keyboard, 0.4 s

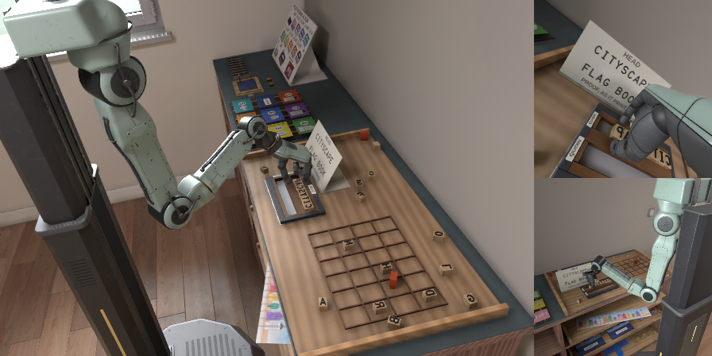R -2 918 1254, 0 100 0, 99 0 14, 24, tips 19 24 148, 21 81 150, 9 54 78, -13 49 71. Base. Camera 1802, -7 58 81, 99 12 0

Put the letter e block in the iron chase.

> d4 r35 w1 e2 x1 thumb 0 4 0 index 0 -3 0 middle -1 -1 6 ring 0 -1 4
